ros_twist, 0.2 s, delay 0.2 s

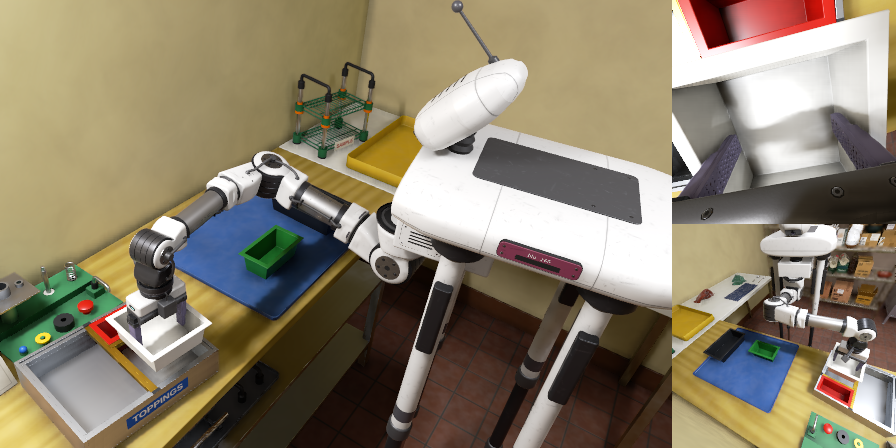R 642 347 127, 0 1 -100, -30 -95 -1, 96. Base. Camera 70 1000 1039, 25 -77 -58, -92 -38 11

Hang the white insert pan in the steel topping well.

twist: {linear: {x: 0.004, y: 0.006, z: -0.145}, angular: {x: 0.05, y: -0.06, z: 0.00}}
gripper: {position: 0.101}
cmd_vel: {linear: {x: 0.000, y: 0.000}, angular: {z: 0.00}}
